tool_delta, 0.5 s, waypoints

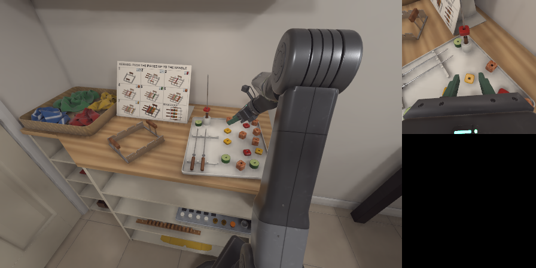R 151 465 679, -54 74 40, 60 0 80, 45. Base. Head 40 39. Camera 673, 0 63 78, 100 0 0

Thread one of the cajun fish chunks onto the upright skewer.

R436501466494500506500 B500500500 E500500
